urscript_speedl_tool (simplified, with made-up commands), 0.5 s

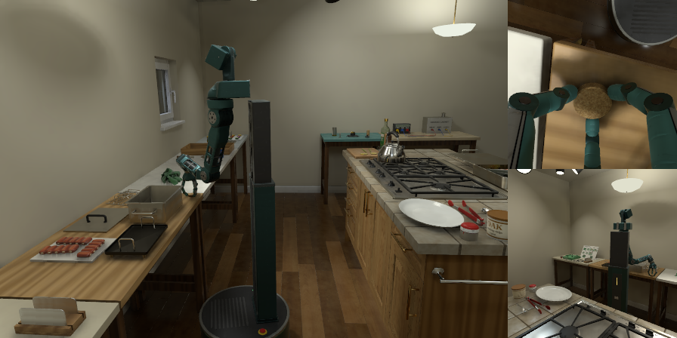R -416 667 2074, 0 100 0, -36 0 -93, 43, tips 0 -29 152, 26 15 152, -26 15 152. Base. Camera 685, -1 24 97, 100 3 0

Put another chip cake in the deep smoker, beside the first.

speedl(in_tool([0.000, 0.000, -0.033, 0.00, 0.00, 0.00]), a=5)
rq_move(211)
set_thumb([0.000, 0.013, -0.005])
set_index([-0.016, -0.009, -0.008])
set_middle([0.016, -0.009, -0.008])
set_base([0.000, 0.000, 0.000])
